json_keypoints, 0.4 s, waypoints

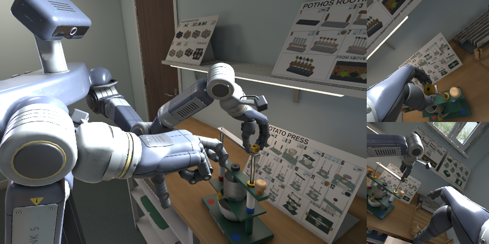R 380 -351 439, 36 24 -90, 84 34 43, 96, tips 15 -12 123, 24 105 124, 7 106 126, -10 40 66, -21 39 60. L 579 -98 353, -1 0 -100, -88 -48 1, 25, tips 15 -28 124, 23 -68 125, 6 -68 125, -10 -40 63, -21 -39 57. Base. Camera 358 -678 675, 4 93 -37, 100 -6 -6
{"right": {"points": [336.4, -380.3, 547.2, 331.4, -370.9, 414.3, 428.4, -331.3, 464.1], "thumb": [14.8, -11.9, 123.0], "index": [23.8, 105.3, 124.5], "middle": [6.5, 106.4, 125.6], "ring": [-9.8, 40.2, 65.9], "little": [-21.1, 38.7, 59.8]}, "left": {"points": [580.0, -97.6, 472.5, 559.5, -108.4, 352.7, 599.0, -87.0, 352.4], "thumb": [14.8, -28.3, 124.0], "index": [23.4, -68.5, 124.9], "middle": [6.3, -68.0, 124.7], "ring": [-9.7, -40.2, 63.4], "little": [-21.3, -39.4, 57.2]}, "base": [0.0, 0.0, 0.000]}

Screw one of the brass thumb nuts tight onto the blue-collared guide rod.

{"right": {"points": [336.5, -378.8, 547.7, 331.5, -369.6, 414.8, 428.4, -329.9, 464.5], "thumb": [14.9, -12.0, 123.0], "index": [23.8, 105.5, 124.4], "middle": [6.5, 106.6, 125.6], "ring": [-9.9, 40.3, 65.1], "little": [-21.3, 39.1, 59.5]}, "left": {"points": [581.4, -96.5, 471.9, 566.8, -89.7, 352.0, 593.6, -101.6, 351.7], "thumb": [14.9, -37.5, 122.1], "index": [23.2, -63.9, 124.3], "middle": [6.3, -65.4, 124.1], "ring": [-9.6, -40.3, 58.7], "little": [-20.8, -39.4, 53.8]}}
